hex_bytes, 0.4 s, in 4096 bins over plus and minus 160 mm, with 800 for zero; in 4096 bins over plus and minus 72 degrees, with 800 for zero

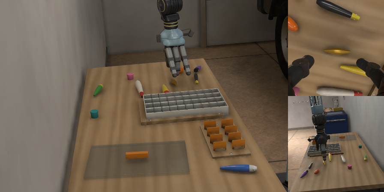R 81 642 1856, 0 100 0, 24 0 -97, 88, tips 0 -58 176, 30 120 161, 0 54 178, -30 123 159. Camera 723, -3 38 92, 100 7 0

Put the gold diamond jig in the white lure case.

7FD80987A8008008006CB80080080080080C7FB8008008008008037F4
